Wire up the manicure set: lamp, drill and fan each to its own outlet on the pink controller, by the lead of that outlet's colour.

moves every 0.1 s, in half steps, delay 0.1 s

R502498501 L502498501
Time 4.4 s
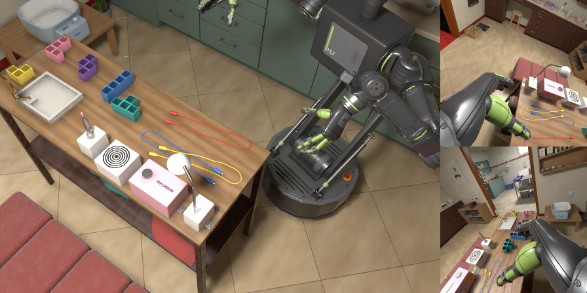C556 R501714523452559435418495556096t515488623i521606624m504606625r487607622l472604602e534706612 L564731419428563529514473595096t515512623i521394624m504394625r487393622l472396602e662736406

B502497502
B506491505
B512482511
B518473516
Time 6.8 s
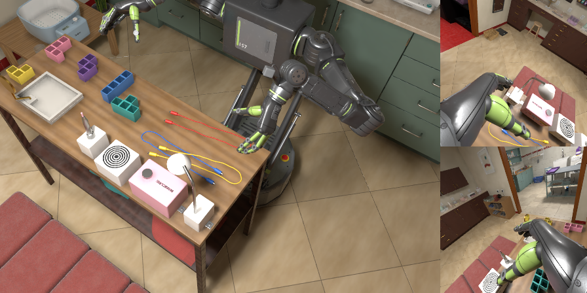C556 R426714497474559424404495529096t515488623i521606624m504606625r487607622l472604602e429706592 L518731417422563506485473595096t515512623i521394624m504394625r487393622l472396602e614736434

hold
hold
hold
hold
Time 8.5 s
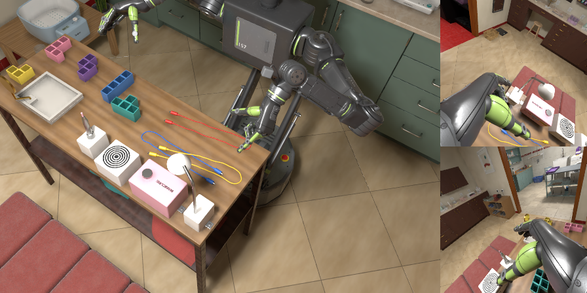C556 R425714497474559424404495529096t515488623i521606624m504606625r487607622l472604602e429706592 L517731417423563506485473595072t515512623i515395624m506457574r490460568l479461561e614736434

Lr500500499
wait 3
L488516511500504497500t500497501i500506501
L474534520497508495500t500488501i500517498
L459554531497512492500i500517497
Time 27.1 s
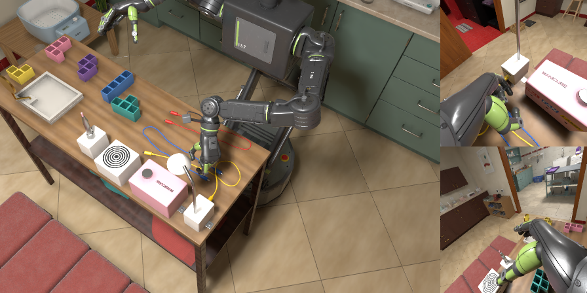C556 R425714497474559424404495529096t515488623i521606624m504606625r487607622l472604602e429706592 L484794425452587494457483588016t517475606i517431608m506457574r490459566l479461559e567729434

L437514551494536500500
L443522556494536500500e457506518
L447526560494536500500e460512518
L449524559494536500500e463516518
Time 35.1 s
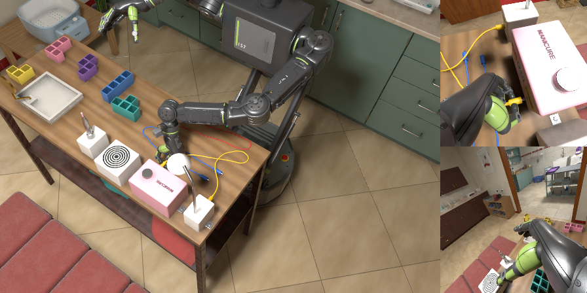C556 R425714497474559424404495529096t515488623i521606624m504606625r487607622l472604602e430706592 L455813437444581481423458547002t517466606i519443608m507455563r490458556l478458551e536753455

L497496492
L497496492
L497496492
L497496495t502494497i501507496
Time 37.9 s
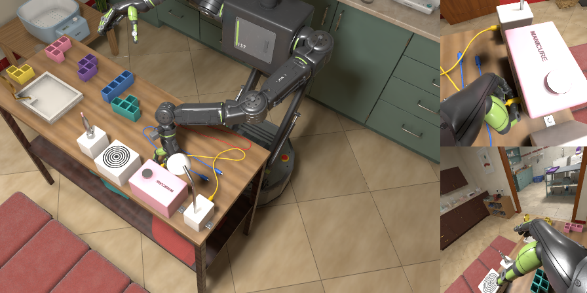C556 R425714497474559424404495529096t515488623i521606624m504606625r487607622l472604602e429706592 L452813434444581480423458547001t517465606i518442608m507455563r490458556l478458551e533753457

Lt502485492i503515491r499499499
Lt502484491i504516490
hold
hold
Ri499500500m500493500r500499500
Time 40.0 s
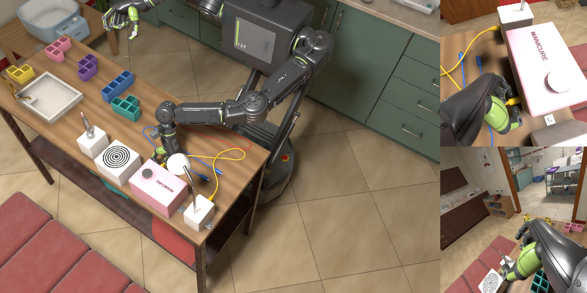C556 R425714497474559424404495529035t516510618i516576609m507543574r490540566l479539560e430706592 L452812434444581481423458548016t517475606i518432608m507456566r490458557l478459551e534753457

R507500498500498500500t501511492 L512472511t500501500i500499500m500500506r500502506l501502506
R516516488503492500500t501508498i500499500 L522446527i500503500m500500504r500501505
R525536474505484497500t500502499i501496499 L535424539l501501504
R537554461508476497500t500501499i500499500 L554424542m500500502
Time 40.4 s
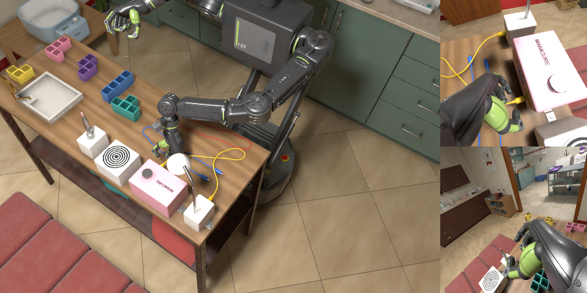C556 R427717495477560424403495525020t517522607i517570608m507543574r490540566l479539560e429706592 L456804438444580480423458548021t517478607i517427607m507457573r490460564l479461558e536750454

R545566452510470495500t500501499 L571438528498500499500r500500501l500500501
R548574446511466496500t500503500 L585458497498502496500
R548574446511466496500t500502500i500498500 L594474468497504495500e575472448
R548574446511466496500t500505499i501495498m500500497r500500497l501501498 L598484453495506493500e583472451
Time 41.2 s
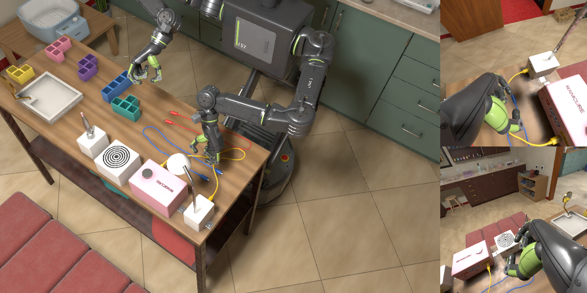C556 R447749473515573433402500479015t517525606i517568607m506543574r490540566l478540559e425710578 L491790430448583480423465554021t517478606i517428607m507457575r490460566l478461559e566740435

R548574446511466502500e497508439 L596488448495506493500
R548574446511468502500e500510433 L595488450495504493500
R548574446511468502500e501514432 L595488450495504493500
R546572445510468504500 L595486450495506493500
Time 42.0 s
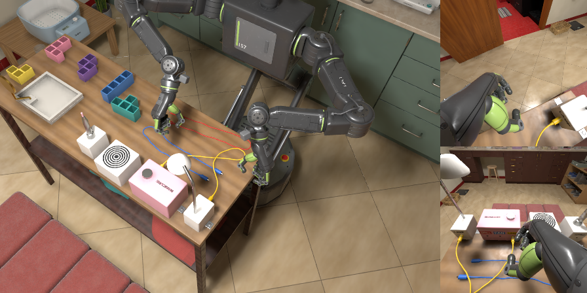C556 R467780452539583459422505438016t517525607i517569607m507543574r490540566l479539559e427716548 L529786409453585478426475562021t517478606i517428607m507457575r490460566l478461559e607735432

R546572445508468507500e533522417 L592488453494506495500
R542566449508472507500 L584488456497504495500
R538558456508474507500 L574488461497504495500
R526544467505480504500 L556490472495504496500
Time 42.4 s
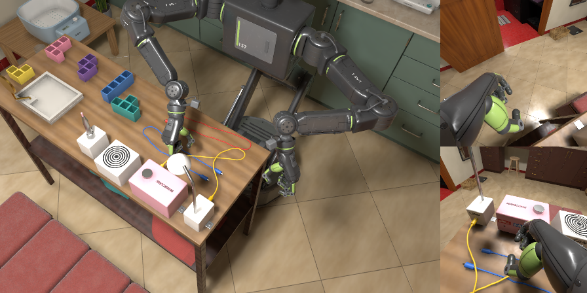C556 R478798440543587477440508420016t517525607i517569607m507543574r490540566l479539559e433721531 L551784398456587477428480566021t517478606i517428607m507457575r490460566l478461559e626734439

R517530478503486503500 L539492483
R508514491 L519494493
R501502498 L504496498498500499500
hold
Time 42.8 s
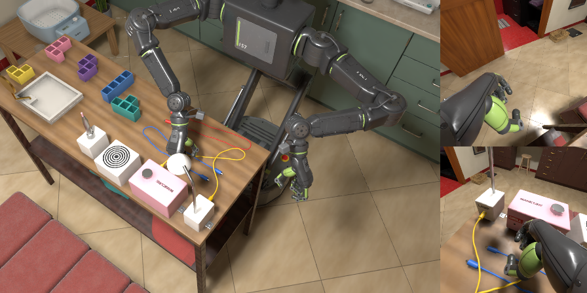C556 R482804436543588483448509415016t517525607i517569607m507543574r490540566l479539559e438724524 L558783394456587477429482568021t517478606i517428607m507457575r490460566l478461559e634734443

hold
L500498503
hold
R500496506 L499498504
L498498506
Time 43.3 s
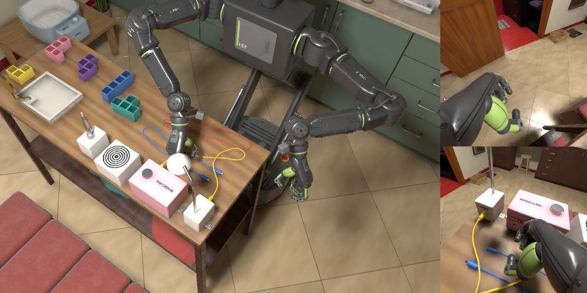C556 R482804436543588483447509416016t517525607i517569607m507543574r490540566l479539559e438724524 L558783394457587476429483568021t517478606i517428607m507457575r490460566l478461559e634734443

hold
hold
R502500501
R511506496
R522516490
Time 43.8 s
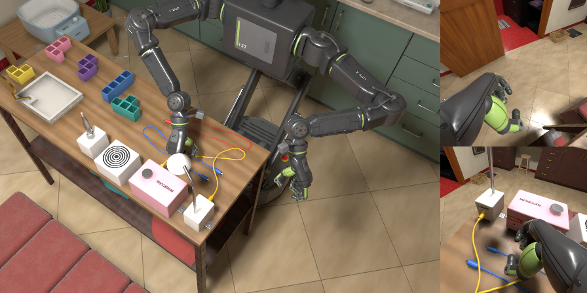C556 R481803436543588482447509416016t517525607i517569607m507543574r490540566l479539559e438724524 L558783394457587476429483568021t517478606i517428607m507457575r490460566l478461559e634734443

R533526484
R540534479
R537542479
R531548482
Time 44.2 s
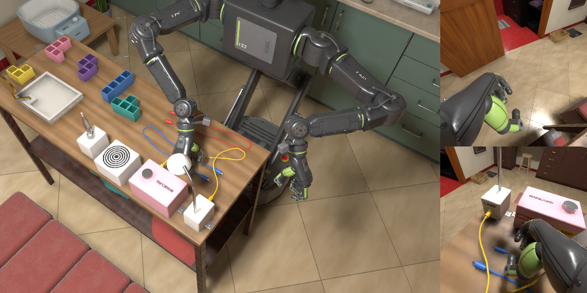C556 R487808433543588483447509416016t517525607i517569607m507543574r490540566l479539559e441729518 L558783394457587476429483568021t517478606i517428607m507457575r490460566l478461559e634734443

R521542492
R510530498
R502520501e500530503
R502514501e499528502 Le500504497
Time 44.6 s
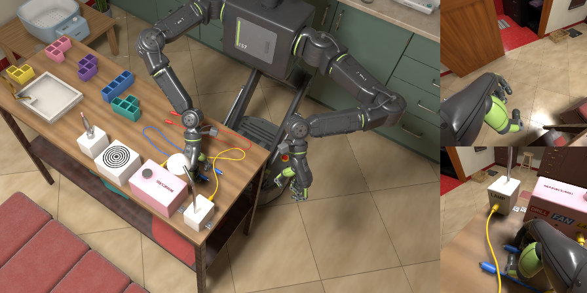C556 R493818429543588483447509416016t517525607i517569607m507543574r490540566l479539559e445737514 L558783394457587476429483568021t517478606i517428607m507457575r490460566l478461559e634734443

R499506502e500518500
hold
hold
hold
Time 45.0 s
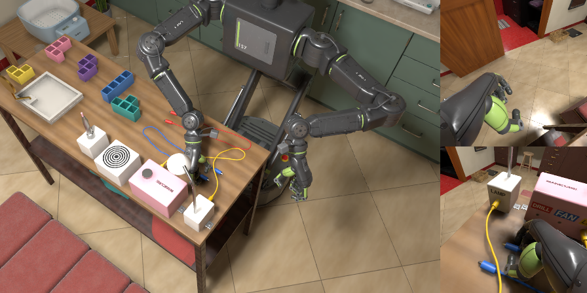C556 R493820429543588482447509416016t517525607i517569607m507543574r490540566l479539559e445741515 L558783394457587476429483568021t517478606i517428607m507457575r490460566l478461559e634735443

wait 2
R500500503
R500504503
R500506503
hold
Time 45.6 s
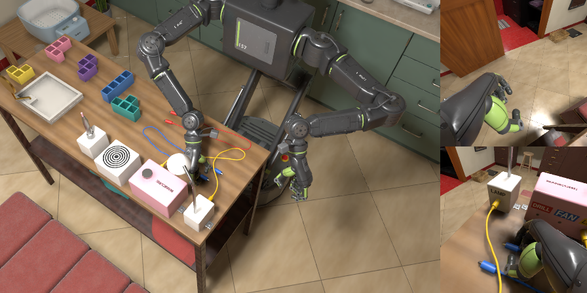C556 R493821429543588482447509416016t517525607i517569607m507543574r490540566l479539559e445742514 L558783394457587476429483568021t517478606i517428607m507457575r490460566l478461559e634735443

hold
Rt500505500i500496501
hold
R500500503500498500500i500496501
Rt501502500i501496501
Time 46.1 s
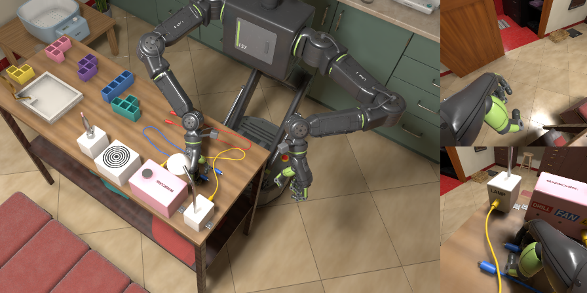C556 R493821429543588482447509416013t517527607i517567607m507543574r490540566l479539559e445742514 L558783394457587476429483568021t517478606i517428607m507457575r490460566l478461559e634735443

Rt501501500i501496501
Rt500502499i500495500
Rt500503499i500495500
Rt500503500i500495500
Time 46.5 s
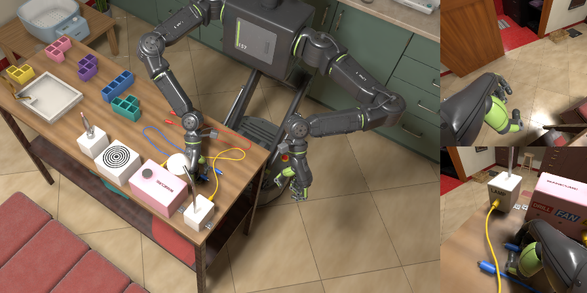C556 R493821429543588482448508415006t518531607i518561608m507543574r490540566l479539559e445742514 L558783394457587476429483568021t517478606i517428607m507457575r490460566l478461559e634735443

Rt500503500i501495500
Rt500500499i500499499
Rt501503498i501497498m500500498r500500498l500500498
Rt501507496i501494496m500500497r500500497
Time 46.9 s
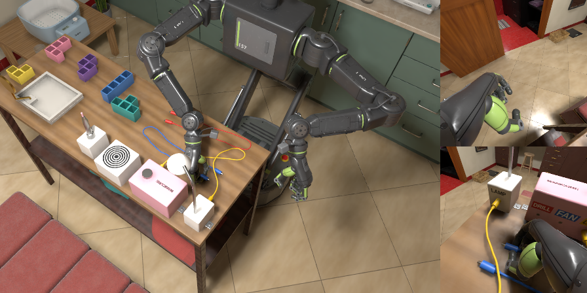C556 R493821429543588482448509415003t517533607i519558608m507543574r490540566l479539559e445742514 L558783394457587476429483568021t517478606i517428607m507457575r490460566l478461559e634735443

R500500503t501505498i501496498m500500497l501500497
Rt500503499i500497499m500500497r500500497
Rm500500497r500500497l501501498
Rt500504499i501495499m500500497r500500497l500500498
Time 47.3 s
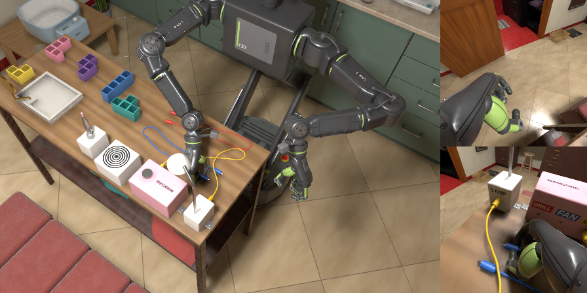C556 R493821429543588482448509415002t518534606i519557607m507543571r490540564l479539557e445742514 L558783394457587476429483568021t517478606i517428607m507457575r490460566l478461559e634735443

Rt500505498i501495498m500500497r500500497l500500498
R500498503t500506497i501493497m500500497r500500497l500500498
R500492503t500507496m500500497l500501498
R500482503500504500500i501492496m500500497r500501498l500501498
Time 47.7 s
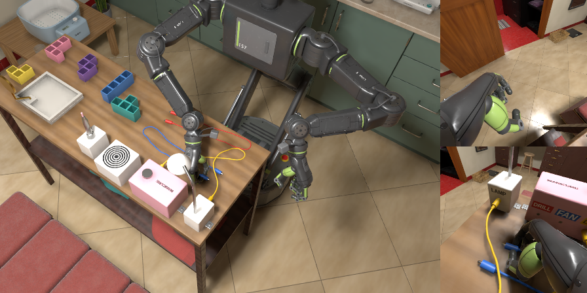C556 R493821429543588482448509415001t518534606i519557607m507543568r490540560l479540554e445742515 L558783394457587476429483568021t517478606i517428607m507457575r490460566l478461559e634735443

R499464504499524502500t501504498i501495498m500500497r500501498l500501498
R500454506499544502500t501502499i501497499m500501498
R501452508497556503500r499501499l500501499
R498456509497560503500t500503498i501495497
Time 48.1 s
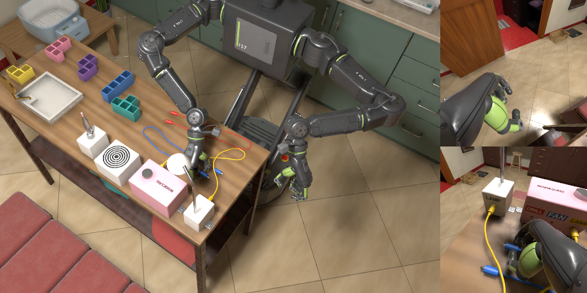C556 R493815429539589475435508425001t518534606i519558608m507544564r490541557l478541552e445740514 L558783394457587476429483568021t517478606i517428607m507457575r490460566l478461559e634735443

R494460510497562503500t500504498i501494497r500502499
R485464514500562503500t500505497i501493496
R480470517500564503500t500506497m500501499e536490471
R473480519500564503500t500507497i501492496
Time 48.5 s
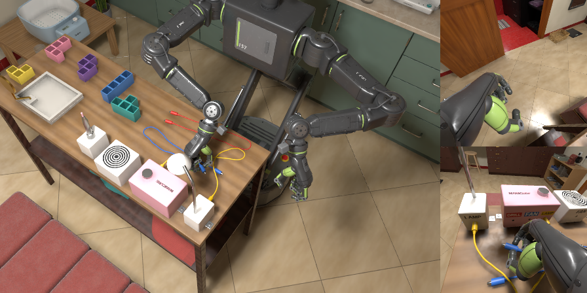C556 R491807431523589460408506461002t518534606i519558608m507544563r490542556l478542551e450739510 L558783394457587476429483568021t517478606i517428607m507457575r490460566l478461559e634735443

R470488522500564506500
R467494522502564504500t501508497i502491496
R469496520502562504500t501508496
R469498520502562504500
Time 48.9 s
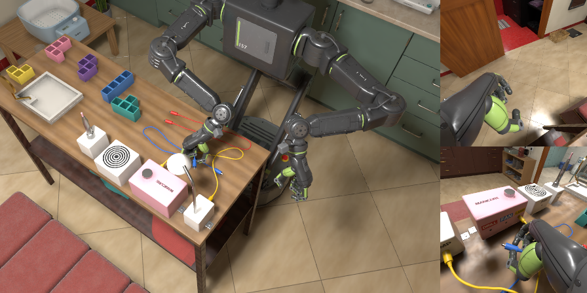C556 R484804434500589455400503507002t518534606i519557608m507545562r490543556l478542551e457739505 L558783394457587476429483568021t517478606i517428607m507457575r490460566l478461559e633734443

R471498517503558503500t501506497i500494496r499501499e530534487
R473498516502550501500t500503499i499496498e525538490
R478500516502540501500m500500501r499500500e519524493
R485498511500528503500e519514493
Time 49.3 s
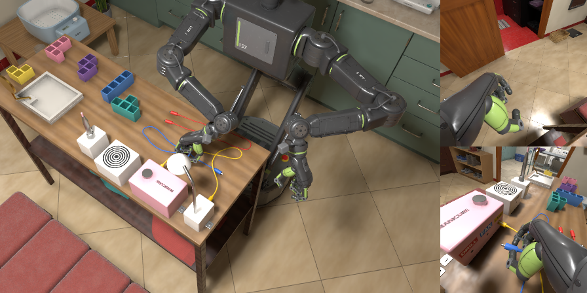C556 R476804438480590461412501547002t518534606i519557608m507545562r490543556l478542551e463745502 L558783394457587476429483568021t517478606i517428607m507457575r490460566l478461559e633735443

R492498506500514503500t501504498m500499502r500499501e511504496
R497498503500504500500e507498495
Re504504498
hold
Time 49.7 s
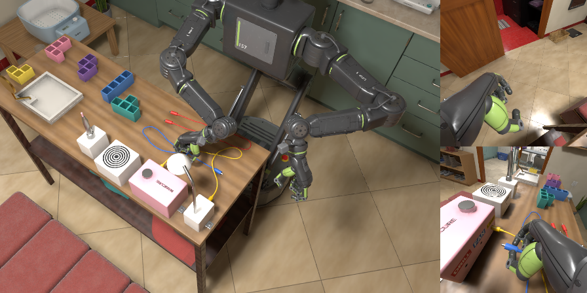C556 R474805439474590464419500558002t518534606i518557608m507544564r490542557l478542551e465747501 L558783394457587476429483568021t517478606i517428607m507457575r490460566l478461559e633735443

hold
hold
hold
R495504496
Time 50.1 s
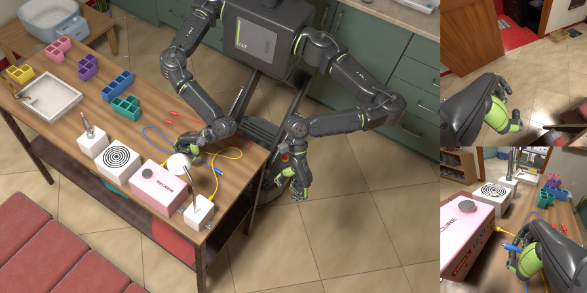C556 R474804439475590464419500558002t518534606i518557608m507544564r490542557l478542551e465747501 L558783394457587476429483568021t517478606i517428607m507457575r490460566l478461559e633734443

R489510491499500502500
R485518484
R482522479497500500500e514520496
R480524477e515528498
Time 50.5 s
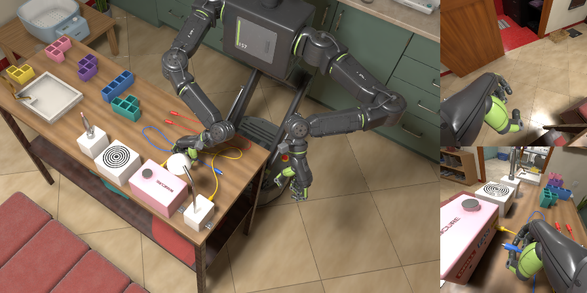C556 R472808436474590464419500559002t518534606i518557608m507544564r490542557l478542551e466748501 L558783394457587476429483568021t517478606i517428607m507457575r490460566l478461559e633734443

R480522477e520524496
R483516480499498502500t500504498l501500501
R486510485i501495497
R492504491
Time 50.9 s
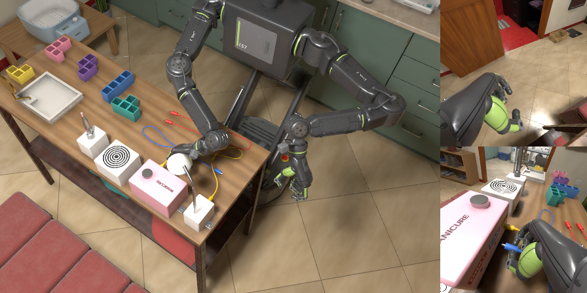C556 R468812430474589463419500558002t518534606i518557608m507544564r490542557l478542552e470753500 L558783394457587476429483568021t517478606i517428607m507457575r490460566l478461559e633734443

R492500493
hold
R496498499
R497498497
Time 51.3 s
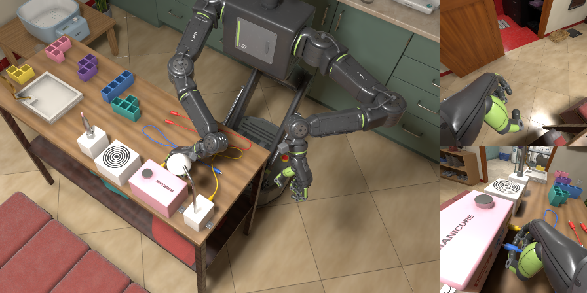C556 R467813429474589463418500558002t518534606i518557608m507544564r490542557l478542552e471753499 L558783394457587476429483568021t517478606i517428607m507457575r490460566l478461559e633734443

R494498495
R495498493
R495496493
R495496496
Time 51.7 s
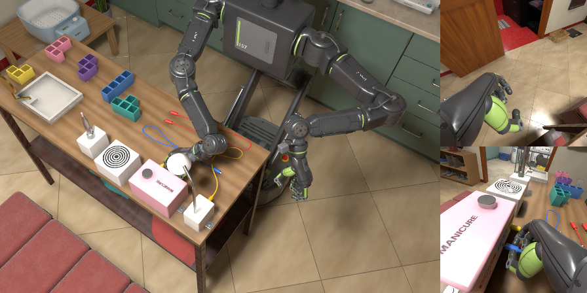C556 R466813427474589463419500558002t518534606i518557608m507544564r490542557l478542552e473753499 L558783394457587476429483568021t517478606i517428607m507457575r490460566l478461559e633734443

Rt500505498i501494497m500500499l500500499
R496498499i502493497m500501499r500501499
Rt501506497i502492496
Rt502509496i502490494
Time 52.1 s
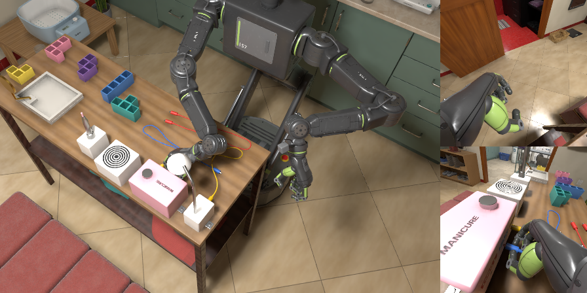C556 R466813427474589463419500558002t517534606i519557608m507545563r490543556l478542551e473753499 L558783394457587476429483568021t517478606i517428607m507457575r490460566l478461559e633734443

Rt503514493i502485491
Rt503516492i503483489
R497496497
R497496495t503516491
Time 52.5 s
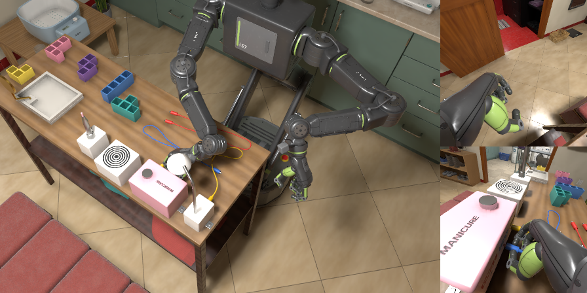C556 R466813427474589463419500558002t517534606i519557608m507545563r490543556l478542551e473753499 L558783394457587476429483568021t517478606i517428607m507457575r490460566l478461559e633734443

R495496493m500500499
R494498492
R491496489
R489496488
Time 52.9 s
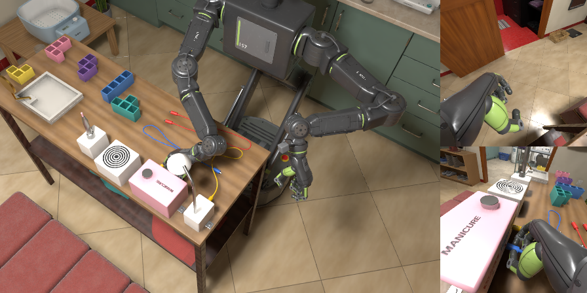C556 R465813426474589463419500558001t516535606i518558608m507545563r490543556l478542551e475753498 L558783394457587476429483568021t517478606i517428607m507457575r490460566l478461559e633734443

R489496488
R491496489
hold
hold
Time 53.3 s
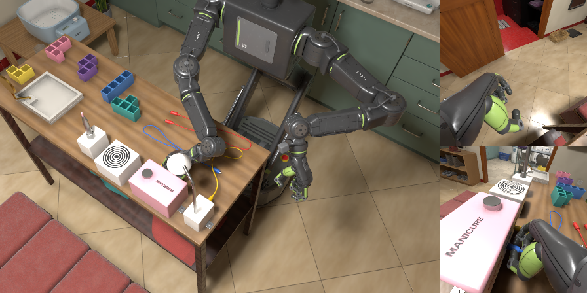C556 R465813425474589463419500558001t516535605i518558608m507545562r490543556l478542551e476753498 L558783394457587476429483568021t517478606i517428607m507457575r490460566l478461559e633734443

hold
R497496497t505515492
R499496504
R502498507
R503498508
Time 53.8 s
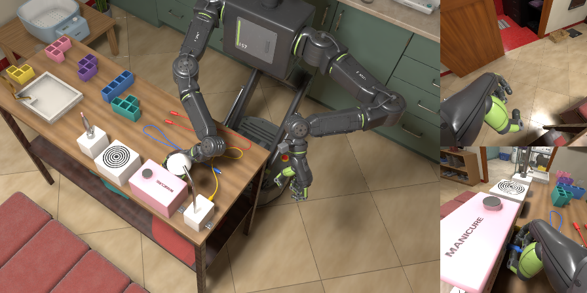C556 R465813425474589463419500558001t516535606i518557608m507545562r490543556l478542551e475753498 L558783394457587476429483568021t517478606i517428607m507457575r490460566l478461559e633734443

hold
Rt503512495i503486491r500500499
Rt502513494
Rt502514493i503484489
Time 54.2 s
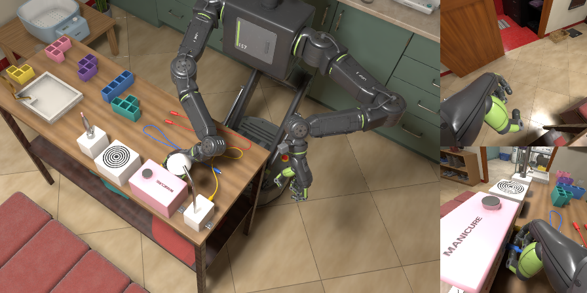C556 R465813426474589463418500558002t518534606i518557608m507545562r490543556l478542551e474753498 L558783394457587476429483568021t517478606i517428607m507457575r490460566l478461559e634734443

Rt502512495i503487492
R500496503t500504498i500495497
Rt500499500i500501500
R500496503t500496501i500503500
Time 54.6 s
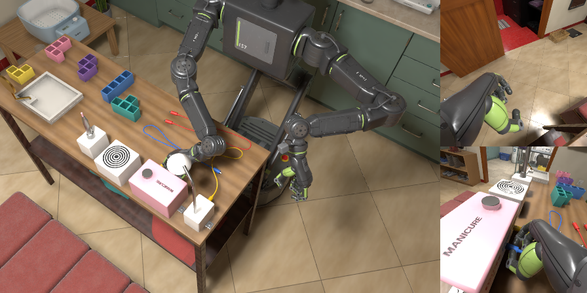C556 R465813426474589463418500558002t518534606i518557608m507545562r490543556l478542551e474753498 L558783394457587476429483568021t517478606i517428607m507457575r490460566l478461559e634734443

R500494503t500494502i499505500
R499494504t499490501i498512499m500499505r500497503l500498504
R499490504t500493500i499510499m500498507r500498506l500499503
R502482507t499497499i499506499m500499508r500499505l501498506
